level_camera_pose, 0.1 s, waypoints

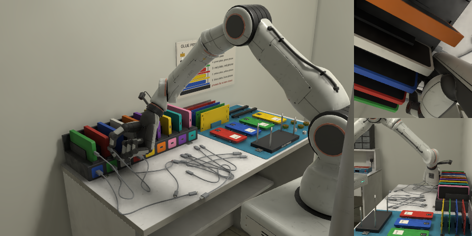R -236 479 1028, -82 14 -55, 18 98 -2, 0, tips 22 53 154, 26 80 158, 9 64 89, -15 61 79, -32 59 72. Base. Camera 572, -1 34 94, 100 2 0
R441620507418514445518598498000t500500500i500500500m500500500r500500500l500500500 B500500500

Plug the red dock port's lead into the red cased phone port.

R440620507418514445518598498001t506527484i506472480r500500499l501500500 B501499500
